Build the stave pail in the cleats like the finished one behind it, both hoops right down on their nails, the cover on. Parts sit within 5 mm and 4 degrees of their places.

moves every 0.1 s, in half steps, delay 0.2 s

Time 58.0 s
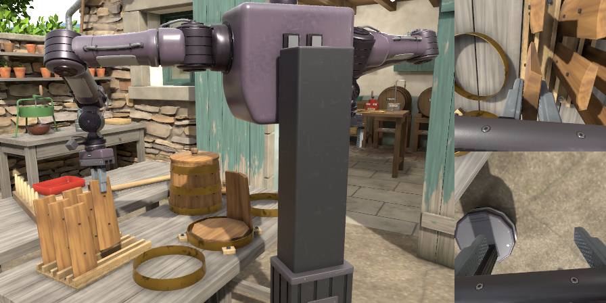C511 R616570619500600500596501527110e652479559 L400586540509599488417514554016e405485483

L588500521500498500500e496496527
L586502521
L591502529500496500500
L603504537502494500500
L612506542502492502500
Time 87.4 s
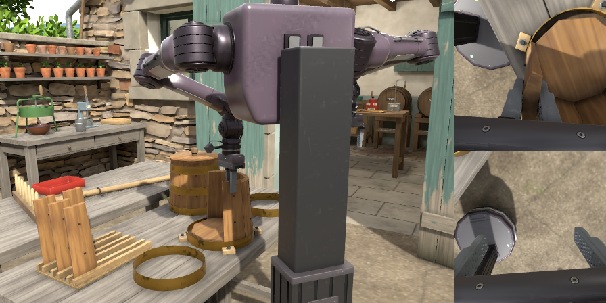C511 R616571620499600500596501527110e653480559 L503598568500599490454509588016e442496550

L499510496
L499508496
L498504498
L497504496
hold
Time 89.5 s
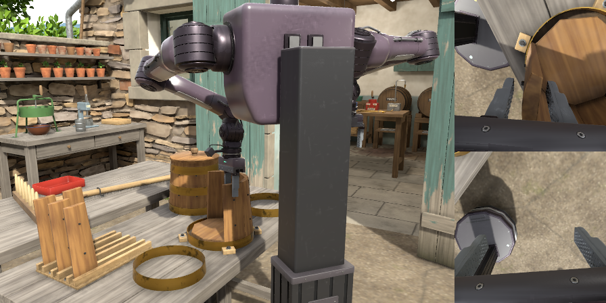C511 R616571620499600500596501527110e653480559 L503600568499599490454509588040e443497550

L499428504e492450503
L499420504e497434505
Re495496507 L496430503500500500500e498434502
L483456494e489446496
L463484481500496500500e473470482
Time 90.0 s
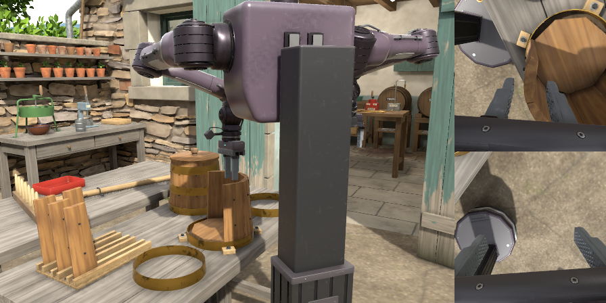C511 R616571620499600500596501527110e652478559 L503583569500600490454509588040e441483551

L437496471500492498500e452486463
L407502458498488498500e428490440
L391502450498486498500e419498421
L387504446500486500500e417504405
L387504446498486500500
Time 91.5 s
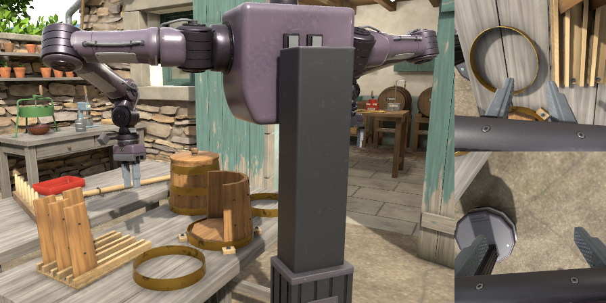C511 R616570619499600500596501526110e652479559 L423583535507599488427513567040e406482480

L389502450498486500500
L400502454498486500500
L415502460500488500500
L441502472
L467502485500496502500
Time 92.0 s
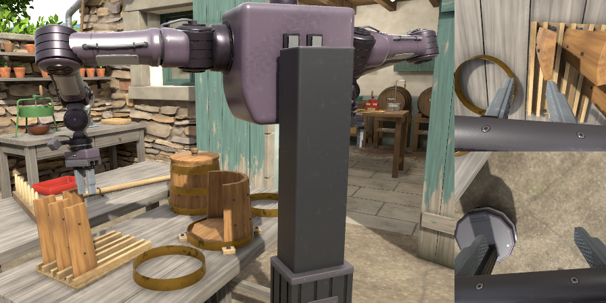C511 R616570619499600500596501526110e652479560 L393584522510599487418515556040e408485468

L487506494
L497510496
L502508498
hold
hold
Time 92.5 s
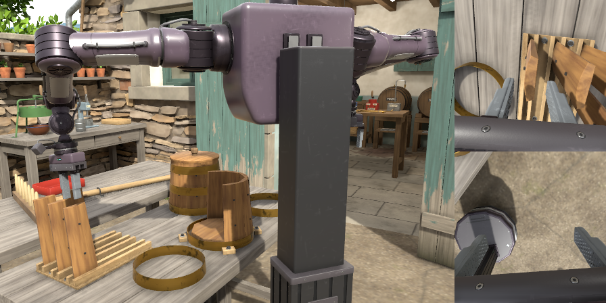C511 R616570619500600500596501526110e652479560 L386586519509599488417515554040e408485468

hold
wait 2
L504498499
hold
hold
L502508498
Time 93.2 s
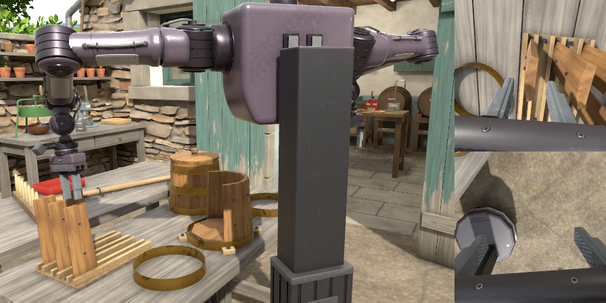C511 R616570619500600500596501526110e652479559 L386587519509599488417514554040e408485468

L504520497
L505536495
L505548493
L505550493500500500500
L505542493
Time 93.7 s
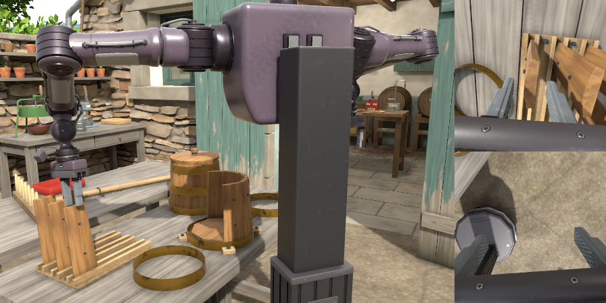C511 R616570619500600500596501526110e652479560 L387594518509599488417515554040e407485471

L503528495
L503514495500500500460
hold
hold
hold
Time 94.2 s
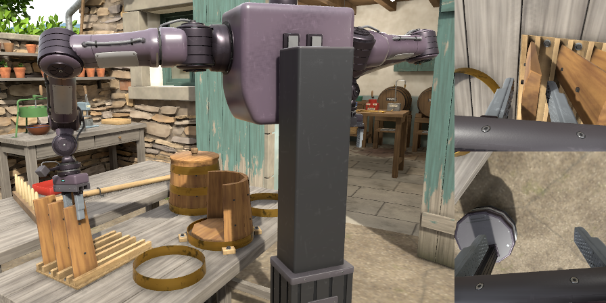C511 R616570619500600500596501526110e652479559 L388602518510599487417515554040e406486474

hold
hold
hold
L498488500
L496472501
L494440503
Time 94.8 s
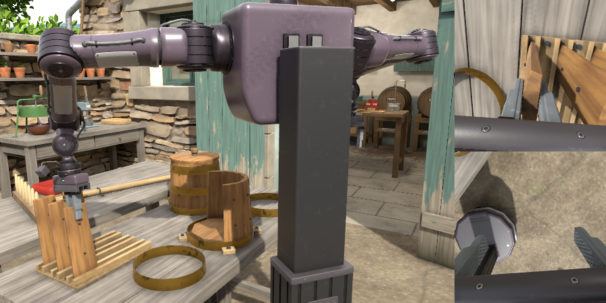C511 R616570619499600500596501526110e652479560 L388601518510599487417515554016e406486474

L493420505
L495422505
L499438506500504500500
L511464517500516500500
L527488530500532500500
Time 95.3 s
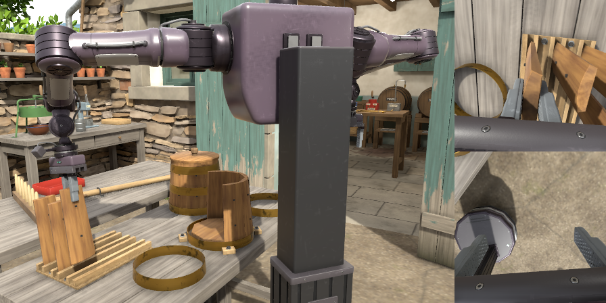C511 R616570619500600500596501526110e652479559 L386586519509599488417515554016e408485468

L548500547500554500500
L564502563500570500500
L574502572502578502500
L576502575502582500500
L576502573502584500500
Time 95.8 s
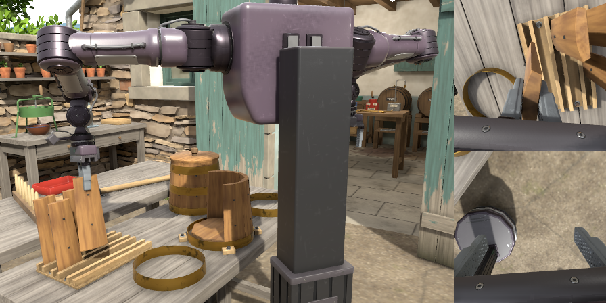C511 R615570619500600500596500526110e652479560 L395582530504599485444515582016e406484474

L576502575502584500500
L574504576502582500500e503492585
L574502576502582498500e509492588
L576502577502582498500e515494589
L576502577502582500500e522496590
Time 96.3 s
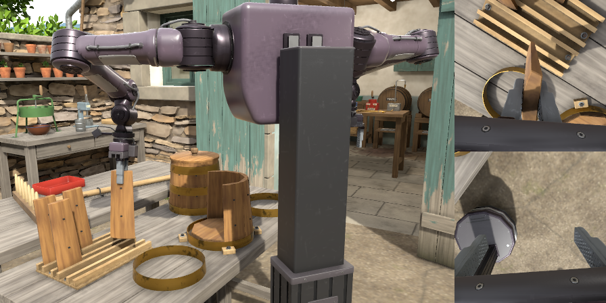C511 R616570619500600500596501526110e652479559 L416584551492599488521513597016e406483495

L576502577502584500500e527496587
L576502575502584498500e533498586
L576502575502582498500e536496577
L576502575502582498500e542496577
L576502575502582498500e548498576
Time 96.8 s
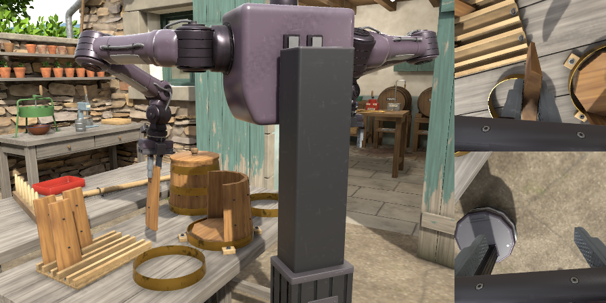C511 R616570620499600500596501526110e653479559 L438585573487599498585512552016e412482518

L576502577502584498500e554494573
L576502575500584498500
L576500573500582498500
L568500564502572498500
L554502550502560498500
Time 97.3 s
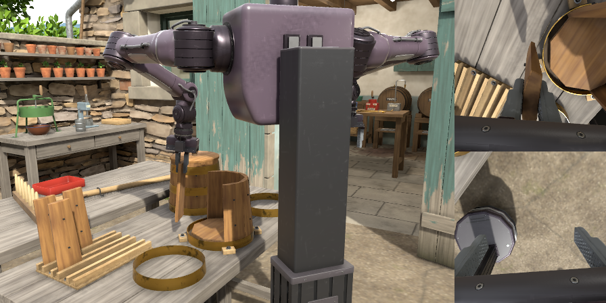C511 R616571620499600500596501527110e653480559 L462586597493599507594509467016e430480542

L533504531500540500500
L514508514500520500500
L505520503
L500528498
L497522496
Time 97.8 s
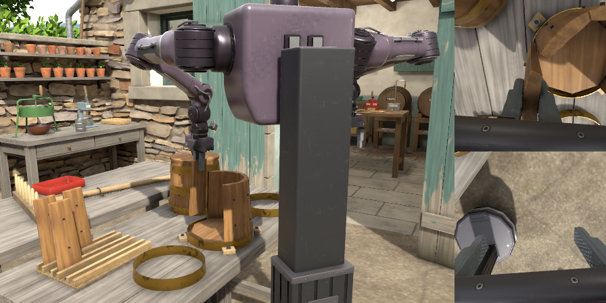C511 R616571620499600500596501526110e653480559 L473588608497600509574509433016e437481548

L497512496
hold
L499498496
hold
hold
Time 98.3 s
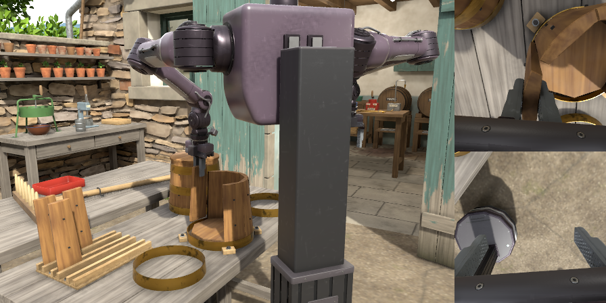C511 R616571620499600500596501527110e653480559 L473593608497600509574509433016e439484549

hold
hold
L497498496
L495498497
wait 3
L501498496
L505500495
L507502493500502500500
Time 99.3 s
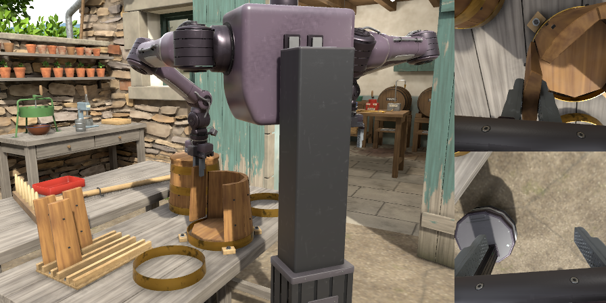C511 R616571620499600500596501527110e653480559 L472593608497600509574509433016e438484549

L509502495
L507504495
L501506496
L499508496
L499508496
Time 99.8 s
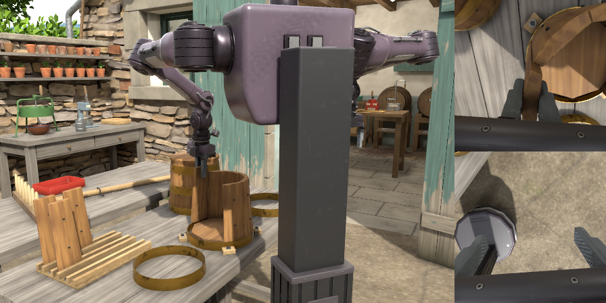C511 R616571620499600500596501526110e653480559 L474594607497600509573509432016e439485550

L499508496
L498508498
L498508498
L498508498
L497508496
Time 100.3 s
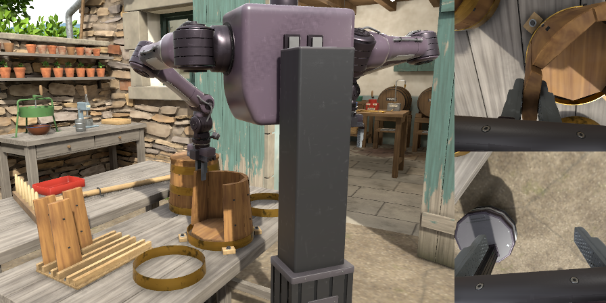C511 R616571620499600500596501527110e653480559 L474597607497599510573509432016e440487550

L497508496
L497508496
L497508496
L498506498
L500502498
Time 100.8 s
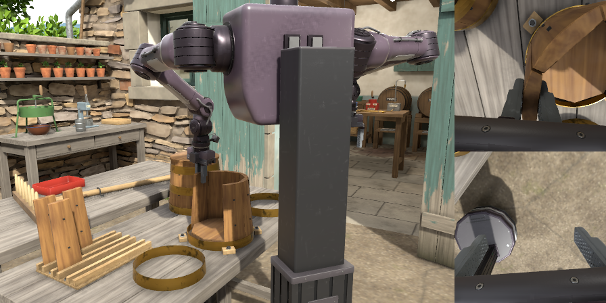C511 R616571620499600500596501526110e653480559 L474600608497600509573508432016e440488550

hold
hold
hold
L498498498
hold
hold
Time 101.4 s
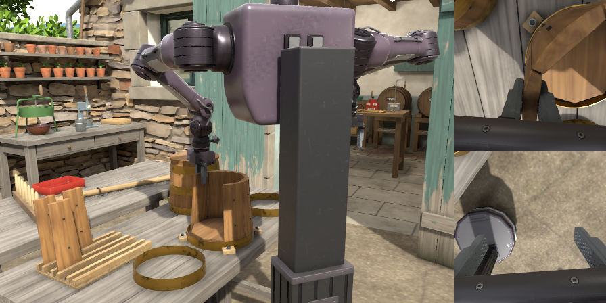C511 R616571619499600500596501527110e652479559 L474601608497600509573508432016e441489550

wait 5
L499498496500500500524
hold
hold
hold
hold
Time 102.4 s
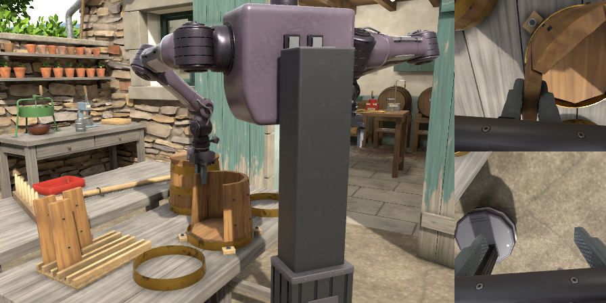C511 R616571620499600500596501527110e653480559 L474601608497600509573508432022e441489550

hold
L498496498
L499488496
L499472494
L501442492
